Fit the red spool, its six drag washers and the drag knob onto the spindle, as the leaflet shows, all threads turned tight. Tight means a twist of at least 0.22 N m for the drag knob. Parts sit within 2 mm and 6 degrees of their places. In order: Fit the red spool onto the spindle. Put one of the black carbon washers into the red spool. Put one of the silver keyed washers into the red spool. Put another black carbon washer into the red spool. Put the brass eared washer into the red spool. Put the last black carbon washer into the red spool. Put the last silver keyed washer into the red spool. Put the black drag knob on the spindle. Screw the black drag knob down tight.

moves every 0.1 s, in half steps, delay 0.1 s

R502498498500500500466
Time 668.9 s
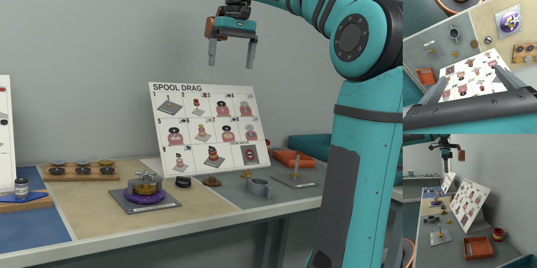C513 R522509517500600500408500460110

R511502506502500502500
R526508519505498503500
R554520542509496504500
R581532565513492505500
R601544585520490508500
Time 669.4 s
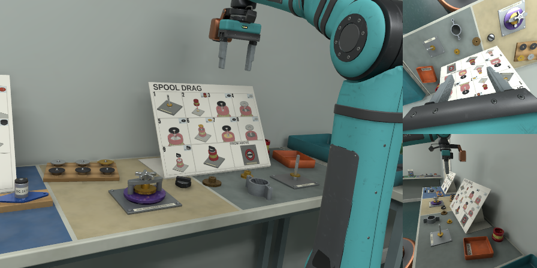C513 R527511521498600503409500459076

R616550599522488510500
R622556606525488511500
R623560612525488513500
R619564614527488513500
R614566618528486515500
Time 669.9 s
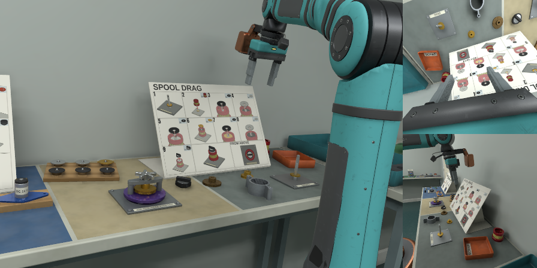C513 R550523542489598517413499451076

R608570619529486514500
R603574622530486516500
R593580624530486518500
R583586628531484520500
R567594629533482522500
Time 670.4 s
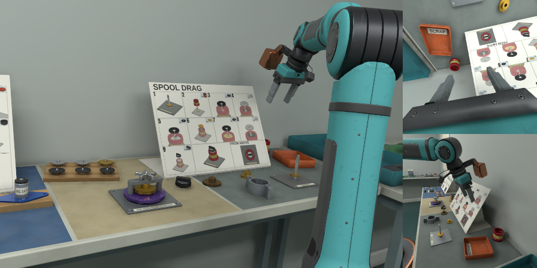C513 R571538568475591534419499442076

R551600630533482524500
R526606629534482526500
R503610626534482528500
R480604610530484527500
R463592589525486523500
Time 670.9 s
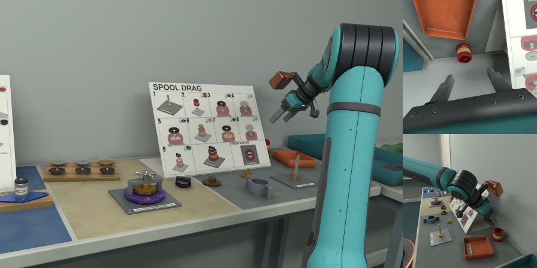C513 R578559594454575548427499431076

R458570564520490516500
R464548542515494511500
R474528524508496509500
R484514511505498505500
R489506506503498504500
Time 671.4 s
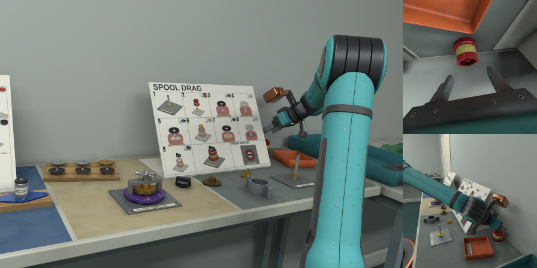C513 R572572606444564553431500427076

R494502501
hold
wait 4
R499494496
hold
hold
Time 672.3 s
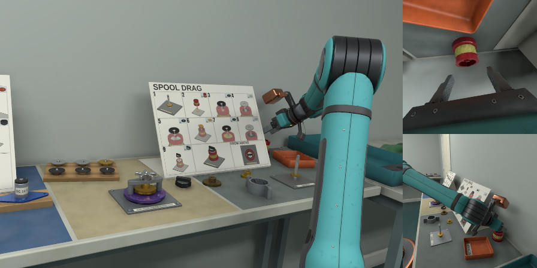C513 R571573607443563553432500427076

R497494496
hold
hold
R495506503
R489520508
